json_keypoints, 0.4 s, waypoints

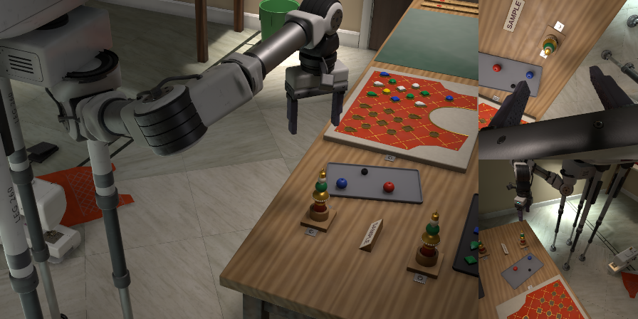R 649 169 245, 1 0 -100, -73 -68 -1, 80. Camera 977 -890 907, -35 75 -56, 91 42 0
{"arm": {"points": [647.2, 168.7, 365.0, 685.3, 203.2, 245.5, 612.1, 134.7, 244.5]}}

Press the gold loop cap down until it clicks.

{"done": true}
